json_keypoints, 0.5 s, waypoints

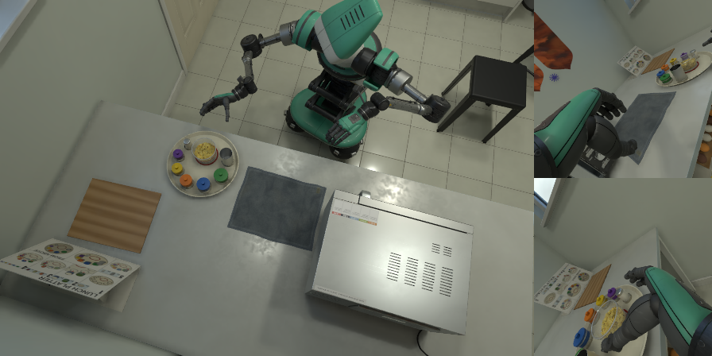R 761 -301 136, 94 28 -19, 27 -96 -5, 96, tips 16 -17 121, 21 110 122, 4 111 123, -13 111 119, -28 109 99. L 589 213 237, 43 -18 -88, -82 32 -47, 52, tips 15 -13 124, 21 -80 125, 4 -81 126, -13 -81 121, -27 -83 109. Base. Camera 1306 390 1522, -29 -21 -93, -58 81 0
{"right": {"points": [647.8, -334.0, 159.5, 745.0, -245.2, 138.8, 776.5, -356.7, 133.5], "thumb": [15.6, -17.1, 120.6], "index": [21.2, 110.2, 121.9], "middle": [4.5, 110.8, 122.6], "ring": [-12.9, 110.9, 119.3], "little": [-28.3, 108.6, 99.3]}, "left": {"points": [537.8, 235.1, 343.1, 559.7, 225.1, 220.1, 619.3, 201.7, 254.0], "thumb": [15.0, -13.2, 124.3], "index": [20.9, -80.4, 125.5], "middle": [3.6, -80.9, 125.5], "ring": [-12.7, -81.1, 121.1], "little": [-27.2, -82.6, 109.4]}, "base": [0.0, 0.0, 0.000]}

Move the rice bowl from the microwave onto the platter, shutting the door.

{"done": true}
